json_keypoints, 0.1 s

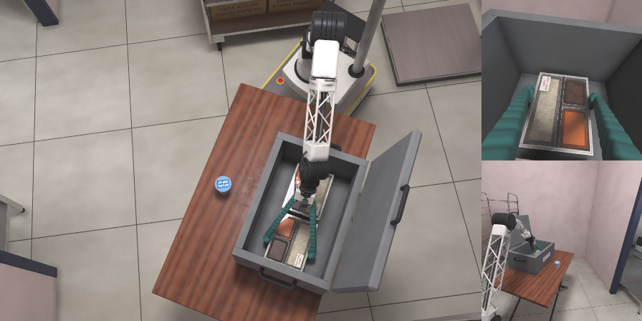R 972 488 831, 59 18 -79, 29 -96 0, 171. Camera 1314 634 2920, -24 -25 -94, -61 79 -5
{"arm": {"points": [901.0, 465.5, 925.4, 943.5, 578.8, 831.2, 999.6, 396.4, 830.6]}}

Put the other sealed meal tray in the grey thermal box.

{"arm": {"points": [901.0, 465.8, 925.1, 940.8, 588.2, 831.0, 1002.5, 387.4, 830.3]}}
